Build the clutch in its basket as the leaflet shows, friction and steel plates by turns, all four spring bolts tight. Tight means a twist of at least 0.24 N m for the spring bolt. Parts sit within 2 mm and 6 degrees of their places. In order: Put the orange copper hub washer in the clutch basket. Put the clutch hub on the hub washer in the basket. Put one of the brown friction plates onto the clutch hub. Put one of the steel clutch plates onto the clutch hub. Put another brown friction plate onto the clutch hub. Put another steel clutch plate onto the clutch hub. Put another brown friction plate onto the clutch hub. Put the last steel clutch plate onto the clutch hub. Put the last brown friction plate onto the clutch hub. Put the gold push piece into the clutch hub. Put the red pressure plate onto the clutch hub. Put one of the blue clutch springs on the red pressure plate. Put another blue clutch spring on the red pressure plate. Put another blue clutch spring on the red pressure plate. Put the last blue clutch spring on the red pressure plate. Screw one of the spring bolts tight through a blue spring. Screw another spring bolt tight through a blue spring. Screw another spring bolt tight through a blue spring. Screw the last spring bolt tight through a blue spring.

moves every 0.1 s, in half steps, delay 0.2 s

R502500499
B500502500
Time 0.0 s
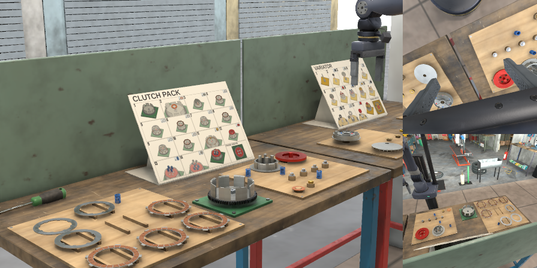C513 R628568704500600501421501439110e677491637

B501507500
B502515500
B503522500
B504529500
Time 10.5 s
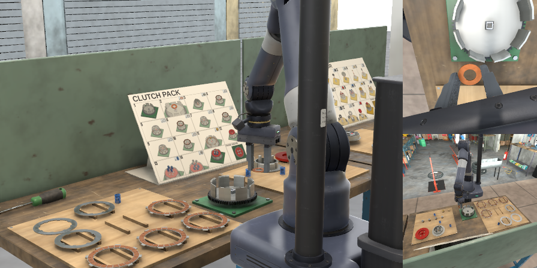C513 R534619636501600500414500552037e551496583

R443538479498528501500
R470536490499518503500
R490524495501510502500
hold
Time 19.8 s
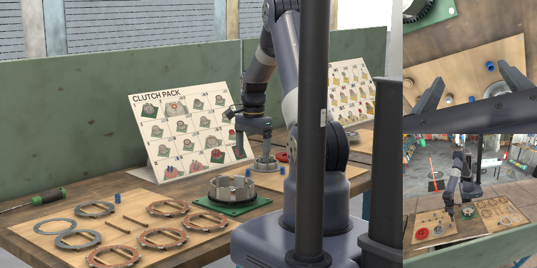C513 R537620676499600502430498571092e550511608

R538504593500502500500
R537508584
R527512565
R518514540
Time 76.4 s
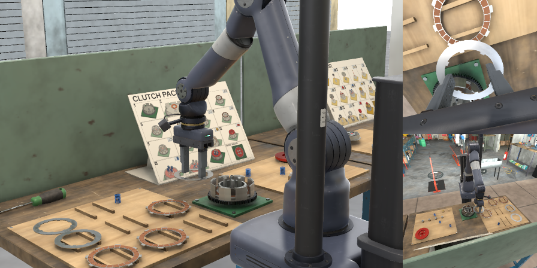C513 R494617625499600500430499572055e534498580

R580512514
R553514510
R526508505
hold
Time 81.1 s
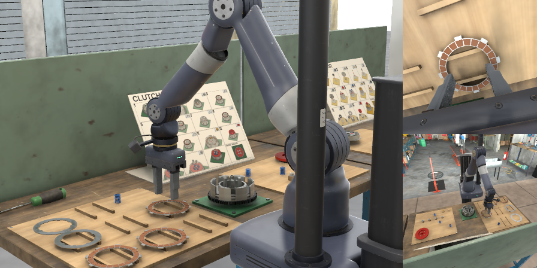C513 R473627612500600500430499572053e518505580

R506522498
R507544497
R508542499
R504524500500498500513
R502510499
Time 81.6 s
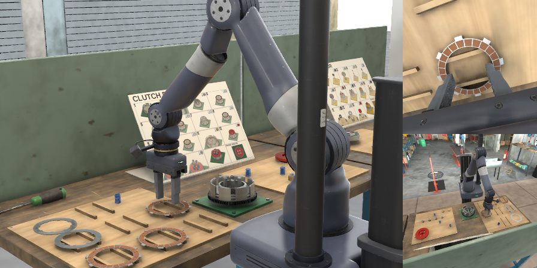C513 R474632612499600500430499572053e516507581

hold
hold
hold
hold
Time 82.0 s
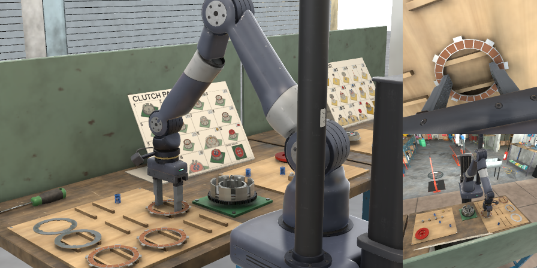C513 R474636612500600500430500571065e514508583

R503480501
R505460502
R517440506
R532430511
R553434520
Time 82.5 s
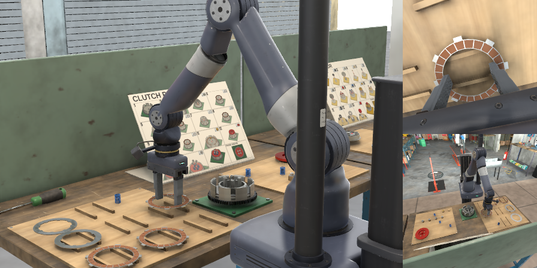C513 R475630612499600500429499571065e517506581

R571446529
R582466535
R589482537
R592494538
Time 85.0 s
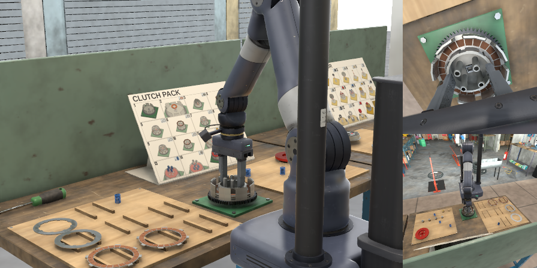C513 R518625630500600500429500571054e541498586

R500478500
R496458495500500500492
R475458480
R449472462
R428484446
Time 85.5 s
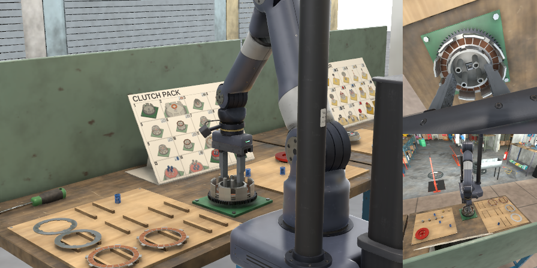C513 R517620629500600500430500571046e543496581

R418492437
R416496436
R415498434
R415500434
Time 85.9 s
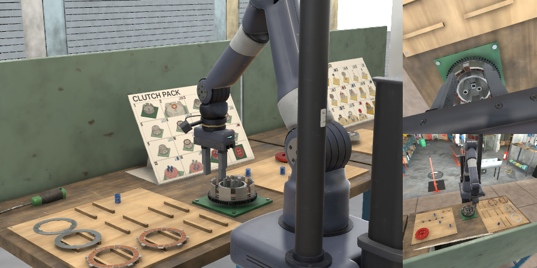C513 R503617619500600501429500571046e539495576

R415500434
R413500435
R415500434
R416500436
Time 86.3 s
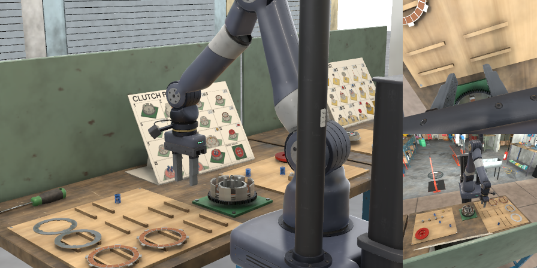C513 R484617605500600501430500571046e531496571

R416500436
R413500435
R413500435
R416500436
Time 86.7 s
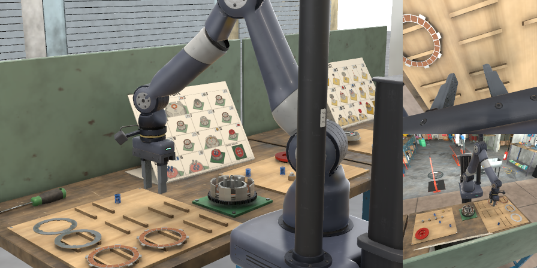C513 R465617591500600501430500571046e521499566

R416500436
R416504436
R416510436498502501500
R421522438
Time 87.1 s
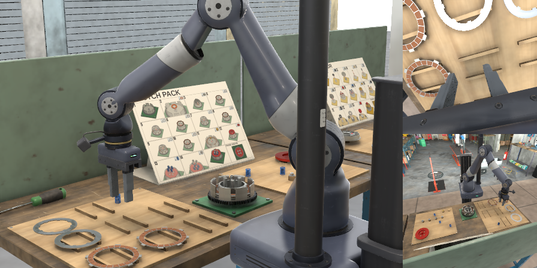C513 R446617577500600501430499571046e510505561

R430534445
R454540464501500502500
R476538483
R492522495
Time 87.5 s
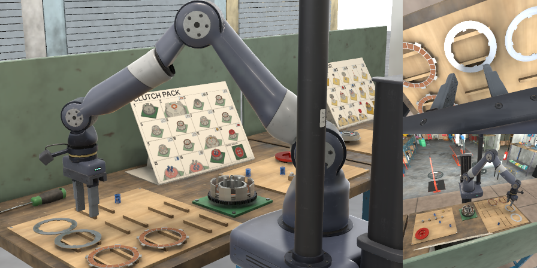C513 R428622564500600500430500572046e497514556

hold
hold
hold
hold
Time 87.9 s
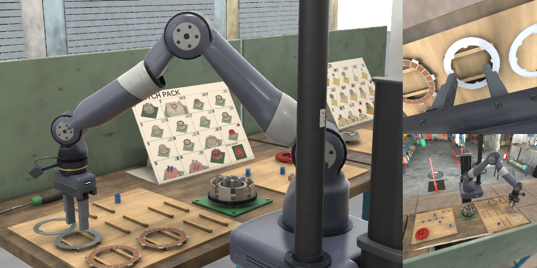C513 R424627562500600501430499572046e493518555

hold
R504498500
hold
R503498501
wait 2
R500522504
R496544506500498500500
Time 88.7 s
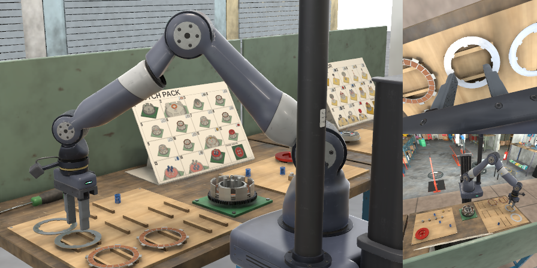C513 R425627562500600500430499572046e493518555

R498542505
R501526502500500500512
hold
hold
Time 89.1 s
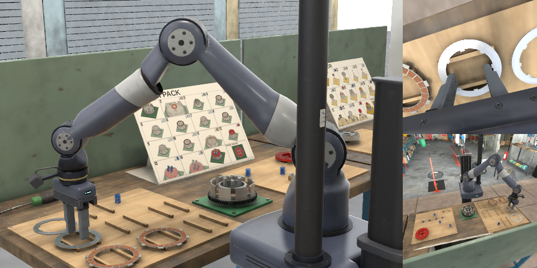C513 R424634563500600500430500571046e490522556

hold
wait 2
R504478500
R508454503
R524434517
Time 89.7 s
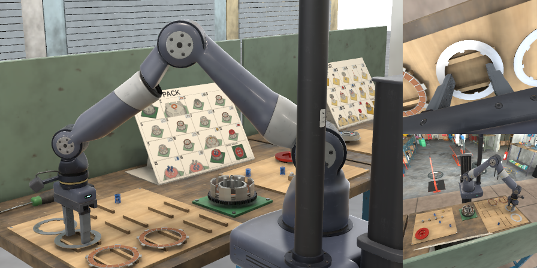C513 R424635563500600500430500571055e489523556

R544428530
R562436545
R576456554
R585476560
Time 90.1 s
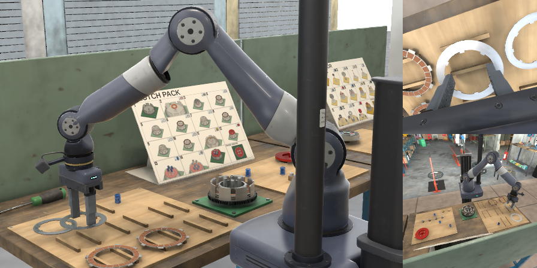C513 R429623566500600500430499571055e497514557

R588486563
R589494564
R589498564
R589498564
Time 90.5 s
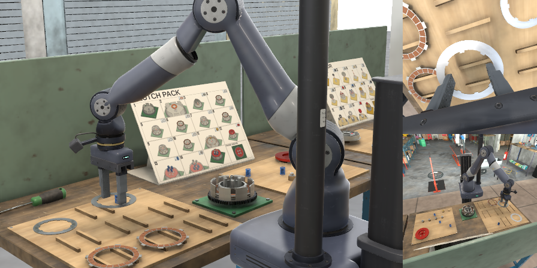C513 R446617578499600500430499571055e510505562

R588498563
R591498564
R589498564
R589498564
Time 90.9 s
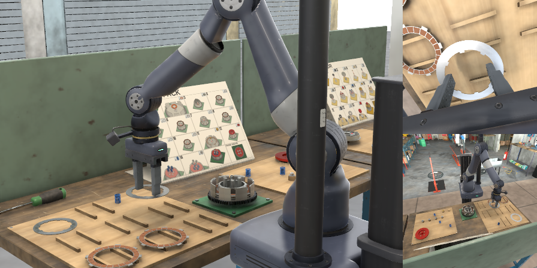C513 R468617594500600500430500571055e524498568

R586498563
R588500563
R589500564
R589500564
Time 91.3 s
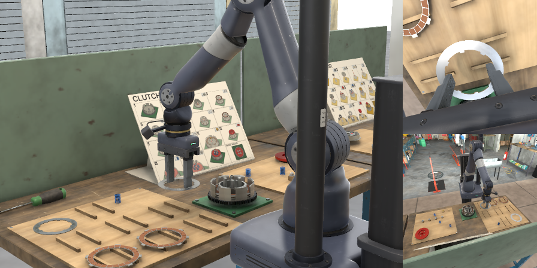C513 R484617606500600500430500571055e531496571

R586500563
R586502563
R580506559
R561512547
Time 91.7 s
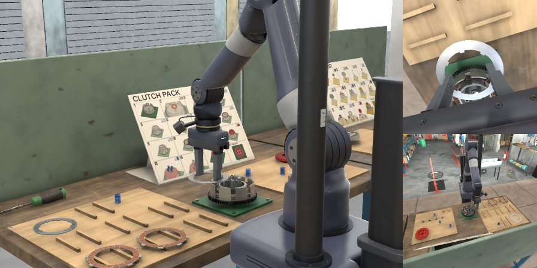C513 R504617620500600500430500571055e539495576

R540514532
R519508516
hold
R502500499
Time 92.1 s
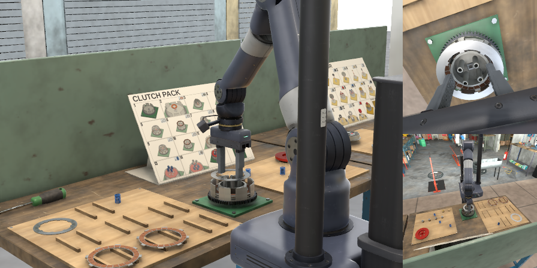C513 R517619630500600500430500571055e543496581

R502500499
hold
hold
R500510500
R500522500
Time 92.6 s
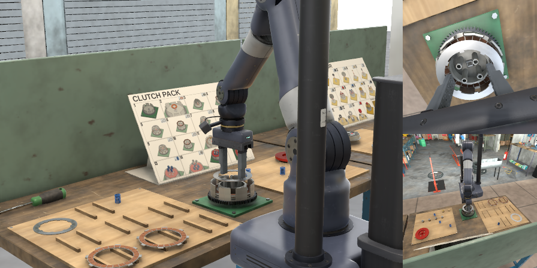C513 R518620630500600501430500571055e543496582

R500526500498500501500
R501522497
R502512499
hold
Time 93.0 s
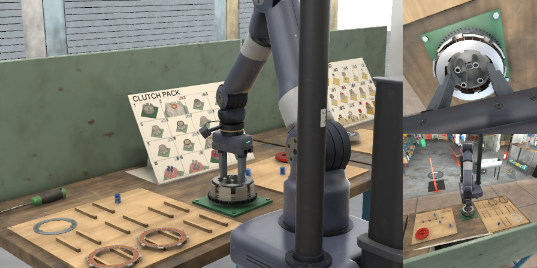C513 R518624630500600500430500571055e542498585

hold
R500498500500500500490
hold
R502500499
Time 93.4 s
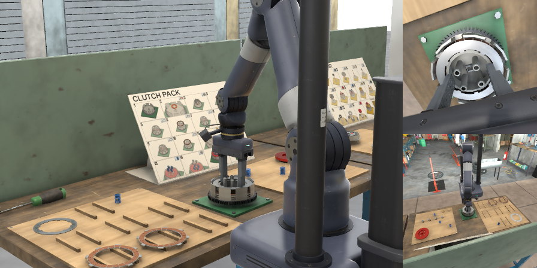C513 R518625630500600500430500571055e541498586

hold
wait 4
R499500498
hold
hold
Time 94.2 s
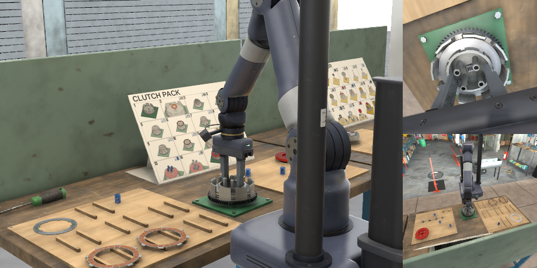C513 R518625630500600500430500571045e541498586

hold
R501478497
R497458493501500502508
R482460470
R465474443500500500500
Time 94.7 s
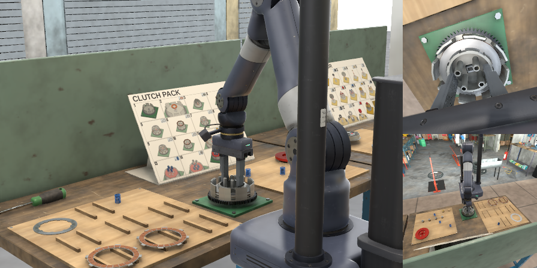C513 R518624630500600499430500571045e542498585

R453484422
R447490411
R445496406
R445500406
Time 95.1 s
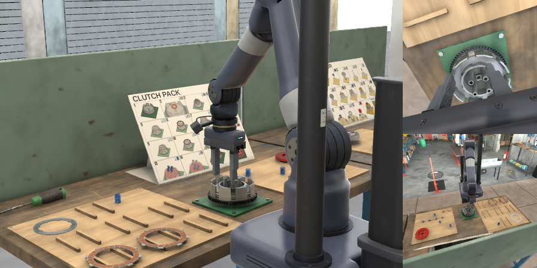C513 R511617619500600500430500571053e542494575

R445500406
R445500406
R443500406
R443500408
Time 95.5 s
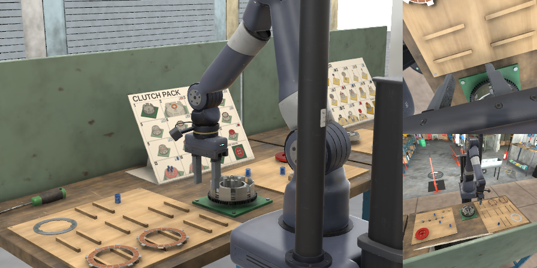C513 R498617599500600501430500571053e540492566

R443504406500502500500
R443510408
R445522412
R452536420
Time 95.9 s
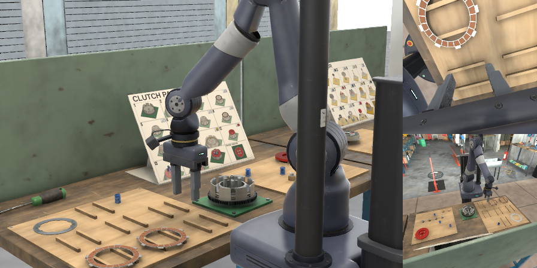C513 R485617579500600501430499572053e535493559

R469542446
R484542474
R495526491
hold
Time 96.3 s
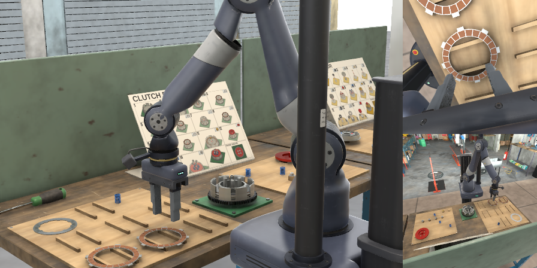C513 R475624562500600501430499572053e524496555

hold
hold
hold
hold
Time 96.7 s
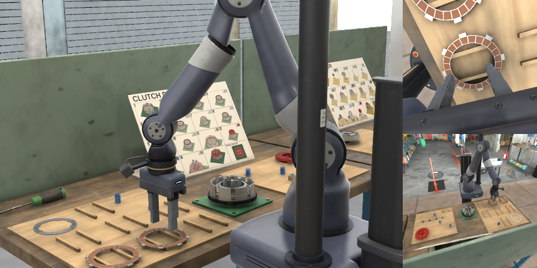C513 R474627561500600501430499572053e520498555

hold
R501500504
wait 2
R502498499
hold
R501512502
R497534503500498500500
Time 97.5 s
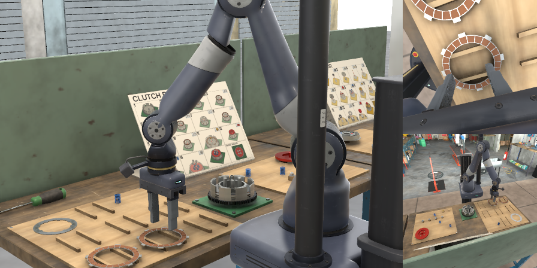C513 R474628561500600501430499572053e520498555

R495542504
R497532503
R501516502498500501513
R503506501
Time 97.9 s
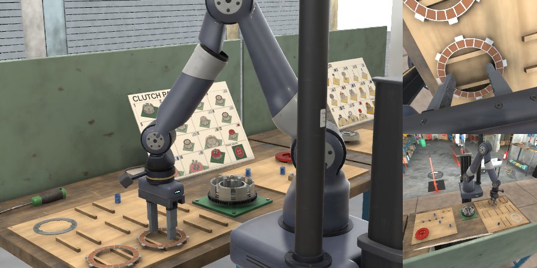C513 R473635562500600501430500571053e513502556

hold
hold
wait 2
R503478501
R507454506
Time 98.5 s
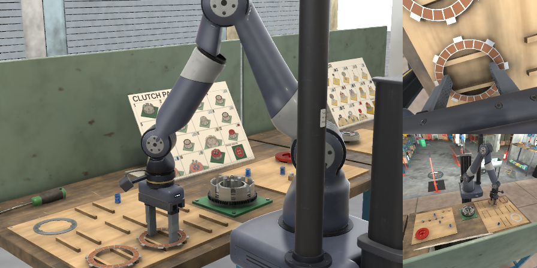C513 R473636562500600500430500571065e512502556

R517432523
R530426544
R541438563
R552458579
